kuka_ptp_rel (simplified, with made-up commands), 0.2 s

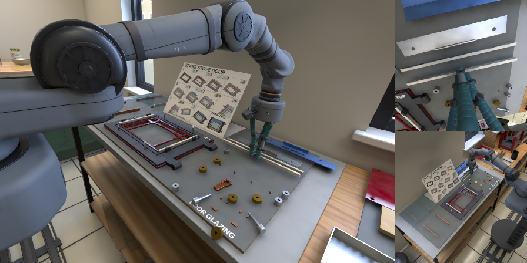R joints 6 3 69 50 -20 72 -59, 711 -92 37, -1 0 -100, 50 -87 0, 14. Torso joints 787. Base. Camera 125 -335 385, 67 61 -43, 70 -72 7

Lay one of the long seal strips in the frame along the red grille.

PTP_REL {A1 -0.55, A2 -0.45, A3 -3.70, A4 1.47, A5 -0.98, A6 2.78, A7 0.06}
GRIP(0.0)
